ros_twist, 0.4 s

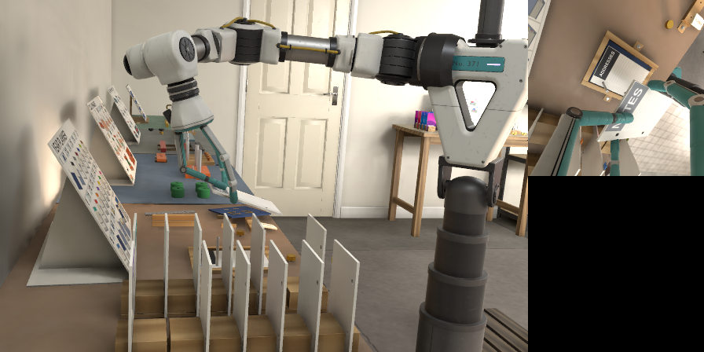R 527 -371 956, -22 22 -95, -67 67 32, 88, tips 0 23 184, 57 30 201, -56 30 202. Base. Camera 1400 330 1222, -82 -54 -19, -56 82 6

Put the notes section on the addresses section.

twist: {linear: {x: -0.027, y: -0.058, z: -0.149}, angular: {x: 0.31, y: 0.33, z: 0.00}}
gripper: {position: 0.074}
thumb: {thumb_x: 0.000, thumb_y: 0.000, thumb_z: 0.000}
index: {index_x: 0.000, index_y: 0.000, index_z: 0.000}
middle: {middle_x: 0.000, middle_y: 0.000, middle_z: 0.000}
cmd_vel: {linear: {x: 0.000, y: 0.000}, angular: {z: 0.000}}
